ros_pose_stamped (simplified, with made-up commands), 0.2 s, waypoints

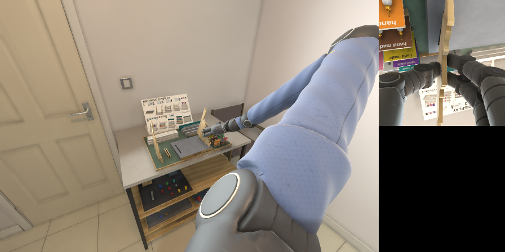R 405 -936 101, 76 -27 -59, 49 84 24, 0, tips 0 -11 176, 15 11 178, -15 11 178. Base. Head -62 28. Camera 93 -91 654, 41 -77 -48, -88 -47 0
pose: {position: {x: 0.4045, y: -0.9362, z: 0.1014}, orientation: {x: 0.286, y: 0.845, z: -0.009, w: 0.451}}
gripper: {position: 0.0000}
thumb: {thumb_x: 0.0000, thumb_y: -0.0108, thumb_z: 0.1759}
index: {index_x: 0.0152, index_y: 0.0112, index_z: 0.1778}
middle: {middle_x: -0.0152, middle_y: 0.0111, middle_z: 0.1777}
base: {forward: 0.0000, left: 0.0000, turn_left: 0.000}
head: {pan: -1.083, tilt: 0.495}

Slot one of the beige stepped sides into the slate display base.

pose: {position: {x: 0.4106, y: -0.9289, z: 0.1013}, orientation: {x: 0.270, y: 0.858, z: -0.062, w: 0.432}}
thumb: {thumb_x: 0.0000, thumb_y: 0.0143, thumb_z: 0.1619}
index: {index_x: 0.0152, index_y: -0.0098, index_z: 0.1675}
middle: {middle_x: -0.0152, middle_y: -0.0107, middle_z: 0.1669}
head: {pan: -1.082, tilt: 0.495}
